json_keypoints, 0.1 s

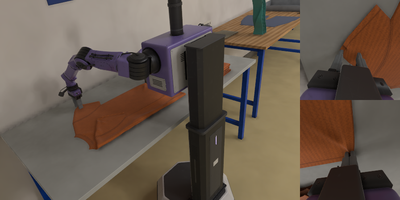R 517 -164 815, 0 0 -100, 100 -2 0, 5. L 635 343 826, 1 0 -100, -100 0 -1, 42. Base. Camera -687 837 1557, 67 -55 -50, -69 -71 -13
{"right": {"points": [517.1, -164.7, 934.5, 504.7, -164.3, 814.5, 529.8, -164.7, 814.5]}, "left": {"points": [634.1, 343.7, 946.4, 603.9, 343.2, 826.2, 665.9, 343.3, 826.6]}, "base": [0.0, 0.0, 0.000]}

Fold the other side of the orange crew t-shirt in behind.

{"right": {"points": [517.2, -164.9, 930.5, 503.9, -164.6, 810.5, 530.4, -165.1, 810.5]}, "left": {"points": [630.6, 344.8, 945.7, 599.5, 344.7, 825.8, 661.5, 344.8, 825.7]}}
